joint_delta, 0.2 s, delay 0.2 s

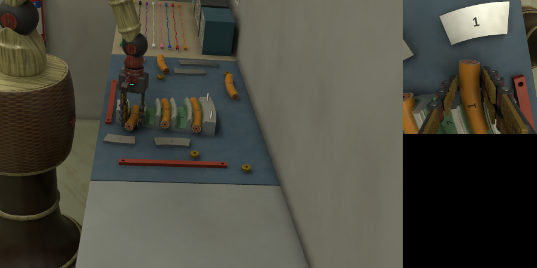R joints 9 7 40 114 0 19 -91, 422 -60 38, -1 0 -100, -99 14 1, 40. Torso joints 277. Base. Camera 641 -1599 935, 1 86 -51, 99 4 10

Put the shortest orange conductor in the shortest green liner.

R533491497506501507514500 B500500500
